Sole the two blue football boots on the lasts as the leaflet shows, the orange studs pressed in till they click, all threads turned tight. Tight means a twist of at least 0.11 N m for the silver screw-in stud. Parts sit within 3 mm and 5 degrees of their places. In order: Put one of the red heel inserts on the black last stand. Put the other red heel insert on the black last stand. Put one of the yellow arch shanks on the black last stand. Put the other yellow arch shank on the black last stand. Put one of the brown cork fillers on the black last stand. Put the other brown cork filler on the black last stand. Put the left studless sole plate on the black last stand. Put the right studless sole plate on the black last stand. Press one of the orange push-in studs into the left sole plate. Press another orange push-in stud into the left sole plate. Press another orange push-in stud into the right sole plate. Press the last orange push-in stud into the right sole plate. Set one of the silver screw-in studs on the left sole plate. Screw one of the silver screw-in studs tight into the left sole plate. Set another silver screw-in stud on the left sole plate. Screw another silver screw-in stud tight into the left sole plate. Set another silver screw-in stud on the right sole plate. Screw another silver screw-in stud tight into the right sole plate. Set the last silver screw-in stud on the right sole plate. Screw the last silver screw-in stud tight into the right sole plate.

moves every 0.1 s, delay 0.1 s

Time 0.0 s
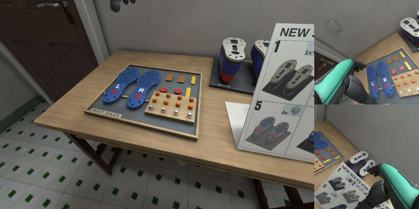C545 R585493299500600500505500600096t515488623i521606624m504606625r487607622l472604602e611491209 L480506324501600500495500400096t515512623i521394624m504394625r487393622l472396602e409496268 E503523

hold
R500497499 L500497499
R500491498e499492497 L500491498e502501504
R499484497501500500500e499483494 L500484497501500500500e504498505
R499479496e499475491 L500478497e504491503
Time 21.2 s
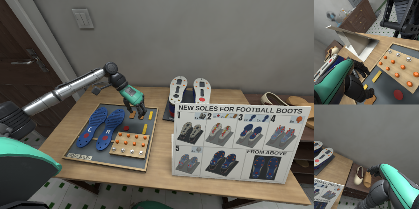C545 R613503299500600500535500594096t515488623i521606624m504606625r487607622l472604602e604488199 L464612344498600502413498549038t515480625i524427625m506427625r490460566l479461560e397561293 E520539

L466527493499512501500
L476530494500509501500
L487527497
L494522499
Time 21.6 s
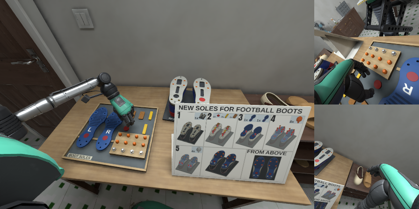C545 R613503299500600500535500594096t515488623i521606624m504606625r487607622l472604602e604488199 L452624341498600502422498562038t515480625i524427625m506427625r490460566l479461560e393562289 E520539

L498512499
hold
L501499500500500500500
hold
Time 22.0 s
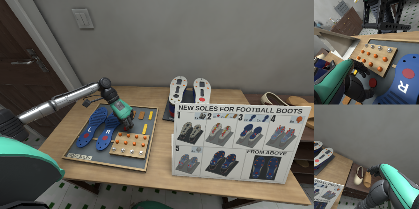C545 R613503299500600500535500594096t515488623i521606624m504606625r487607622l472604602e604488199 L451628341498600502422497562038t515480625i524427625m506427625r490460566l479461560e394563288 E520539

L500501500
L500508500
L500515500500500499500e502502501
L500515500
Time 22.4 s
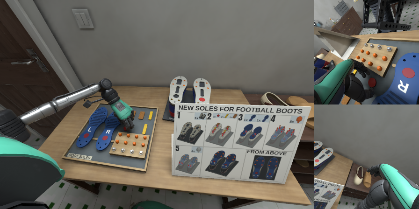C545 R613503299500600500535500594096t515488623i521606624m504606625r487607622l472604602e604488199 L451630341498600501422498562038t515480625i524427625m506427625r490460566l479461560e394564289 E520539

L500510500
L500505499
hold
Lt500496500i500503500m500503500
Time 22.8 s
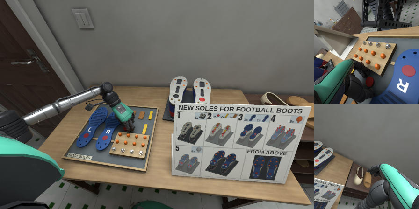C545 R613503299500600500535500594096t515488623i521606624m504606625r487607622l472604602e604488199 L451634341499600501422498562037t515480625i524428625m506427625r490460566l479461560e395565289 E520539

Lt500494500i500505500m500505500
Lt500494500
Lt500494500i500506500m500505500
Lt500495500i500506500m500505500
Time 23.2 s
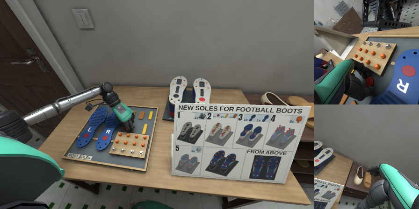C545 R613503299500600500535500594096t515488623i521606624m504606625r487607622l472604602e604488199 L451634341499600501422499562028t515474625i524431626m506431625r490460566l479461560e395565289 E520539

Lt500495500i500506500m500505500
Lt500500499i500501500m500502500
Lt501493498i499504499m500502499r500500499l500500499
Lt501487496i499506498m500504498r500500497l500500498
Lt502483495i499509497m500506497l501500497
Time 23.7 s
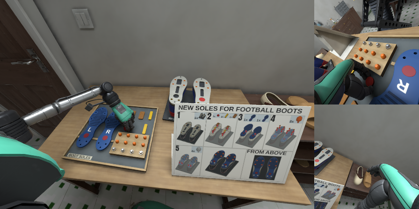C545 R613503299500600500535500594096t515488623i521606624m504606625r487607622l472604602e604488199 L451634341499600501422499562024t515473625i524433626m506435626r490460566l479461560e395565289 E520539

Lt501485496r500500497
L499500500r500500497l501499497
L500498500
L500497500r500500497l500500498
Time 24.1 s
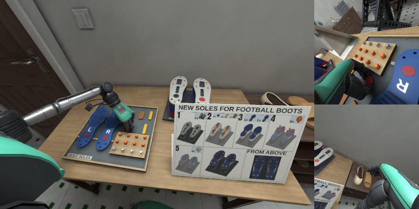C545 R613503299500600500535500594096t515488623i521606624m504606625r487607622l472604602e604488199 L451634341499600501422498562021t515470624i524434625m506435625r490460562l479461556e395565289 E520539

L500496500t502486496r500500497l500500498
L499497500
L500496500i499506499m500504499r500499497l500499498
L500491500
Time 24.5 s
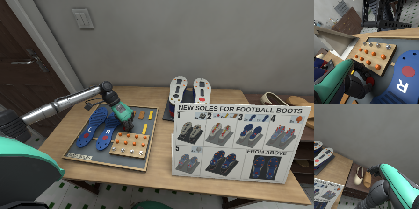C545 R613503299500600500535500594096t515488623i521606624m504606625r487607622l472604602e604488199 L451632341499600502422498562014t515466623i524436625m506437624r491460559l479460553e394564289 E520539

L502484501
L509474504500498500500r499499499l500499499
L519467508500496500500
L531467513500495500500
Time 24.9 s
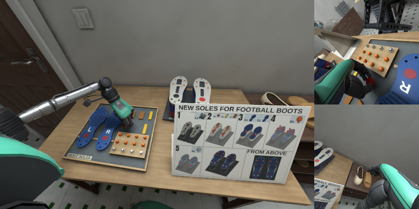C545 R613503299500600500535500594096t515488623i521606624m504606625r487607622l472604602e604488199 L452626341499600502421498561014t515466623i524436625m506438624r490459557l479459552e394562289 E520539

L540470516499494500500r500499499l500499499
L543471518500492500500
L543471519500492500500
L544471518500492500500
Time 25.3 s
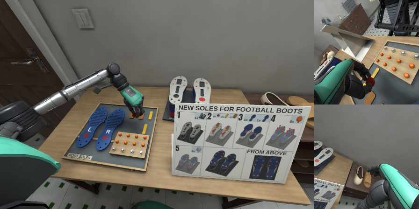C545 R613503299500600500535500594096t515488623i521606624m504606625r487607622l472604602e604488199 L468612348499600501416498554014t515466623i524436625m506438624r490458556l478458551e402564296 E520539

L545472518500491500500
L546477519501491500500e533494520
L547482520501491500500e536492519
L549488520501491500500
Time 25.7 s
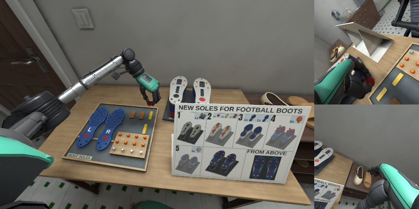C545 R613503299500600500535500594096t515488623i521606624m504606625r487607622l472604602e604488199 L487601356499600500410499543014t515466623i524436625m506438624r490458556l478458551e416563305 E520539

L550493520501491500500
L549498520501491500500
L546500519501492499500
L535505514501494499500
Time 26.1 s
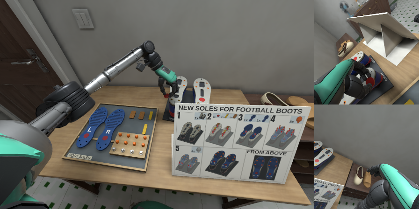C545 R613503299500600500535500594096t515488623i521606624m504606625r487607622l472604602e604488199 L508597365498600500405498530014t515466623i524436625m506438624r490458556l478458551e435560312 E520539

L521509509501496500500
L509508505
hold
hold
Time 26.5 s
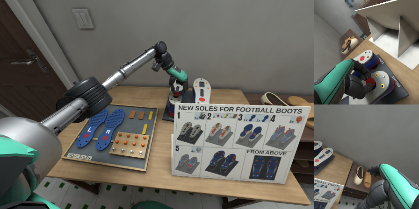C545 R613503299500600500535500594096t515488623i521606624m504606625r487607622l472604602e604488199 L519600369498600500403498524014t515466623i524436625m506438624r490458556l478458551e446558313 E520539

hold
L500503502
L500507503
L500507502
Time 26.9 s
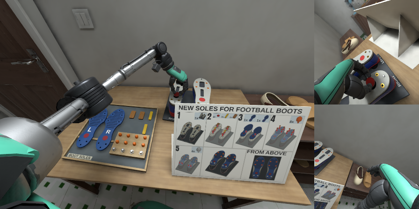C545 R613503299500600500535500594096t515488623i521606624m504606625r487607622l472604602e604488199 L519601369498600500403498524014t515466623i524436625m506438624r490458556l478458551e447558313 E520539

L500505501
hold
L499501500
L498500500
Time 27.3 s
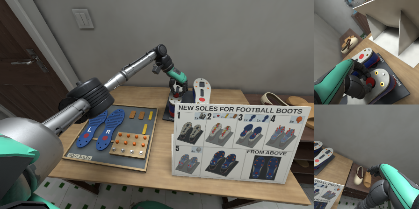C545 R613503299500600500535500594096t515488623i521606624m504606625r487607622l472604602e604488199 L519603370498600500403498524014t515466623i524436625m506438624r490458556l478458551e448559313 E520539

L497501500
L498501500
L499501500r500499500
Lt501496498i499502499m500500499r500500502l500501501
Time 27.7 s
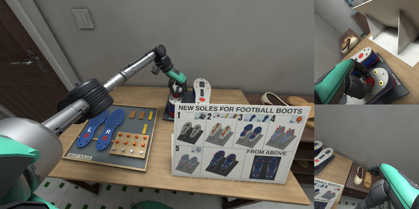C545 R613503299500600500535500594096t515488623i521606624m504606625r487607622l472604602e604488199 L518603370498600500403498524014t515466623i524436625m506437624r490458556l478458551e447559313 E520539

Lt500506500i499496500m500494500r500502506l501502505
Lt500512501i500492500m500490501r500502505l501503506
Lt500514502i500491501m500490502r500502507l501502506
Lt500509501i500494500m500495501l500501504
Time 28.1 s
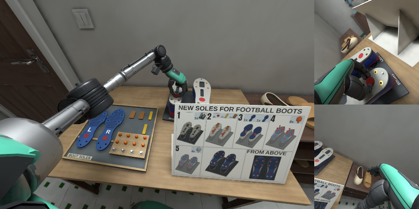C545 R613503299500600500535500594096t515488623i521606624m504606625r487607622l472604602e604488199 L518604370498600500403498524023t515470623i523433625m506432624r490459561l479460555e447559313 E520539

Li500498500r500500504l500500502
L500500500l500500502
L500499500
L500495500
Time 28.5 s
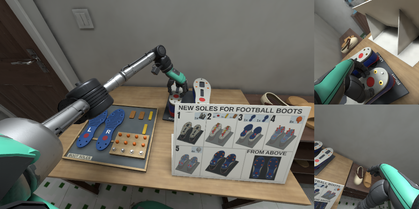C545 R613503299500600500535500594096t515488623i521606624m504606625r487607622l472604602e604488199 L518604370498600500403498524037t515479624i524427625m506428625r490460566l479461559e447559313 E520539

L501490500
L501488500
L501489500
L500493500
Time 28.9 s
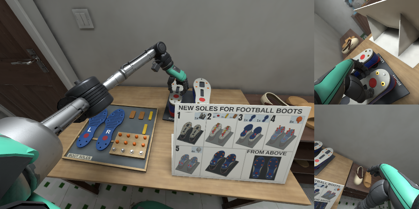C545 R613503299500600500535500594096t515488623i521606624m504606625r487607622l472604602e604488199 L518600370498600500403498524037t515479624i524427625m506428625r490460566l479461560e447558313 E520539

L500497499
hold
hold
L490497493500499500500t500498500i500502500m500503500
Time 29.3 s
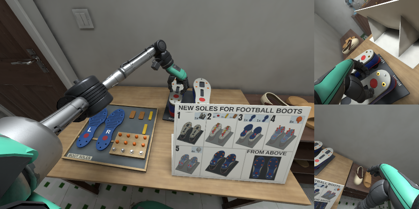C545 R613503299500600500535500594096t515488623i521606624m504606625r487607622l472604602e604488199 L518599370498600500403498524037t515479624i524427625m506428625r490460566l479461560e447557313 E520539

L480495485t500495500i500505500m500505500
L467496477500498500500m500505500e450511492
L459499470500497500500t500496500i500505500m500504500e441510486
L455503467499497500500t500499500i500501500m500501500e440509480
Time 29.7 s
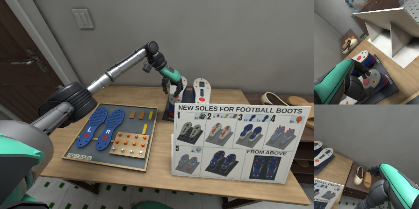C545 R613503299499600500535500594096t515488623i521606624m504606625r487607622l472604602e604488199 L508597363498600501402498522028t515475624i524432625m506432625r490460566l479461560e434561311 E520539

L456506467499497499500t501494499i500503499m500503499r500500499l500500498
L458514468t500501500i500501500m500501500r500501500l501500500
L460523470499498500500t500496499i500503500m500503499r500500499l500500499
L464532474499498500500t500501501i500500501m500499501r500500501l500500501
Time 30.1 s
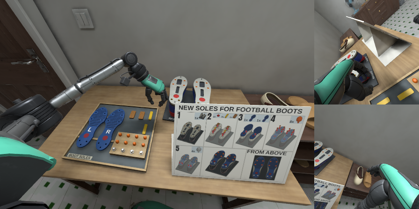C545 R613503299499600500535500594096t515488623i521606624m504606625r487607622l472604602e604488199 L490601349499600501402499518023t515472624i524434625m506435625r490460566l479461559e409564301 E520539

L468539477499498500500t500497500i500501500m500501500r499500500
L475543481499498500500t500502501i500499500m500498501r500500501
L481543486t500501500i500499500m500499500
L489536492
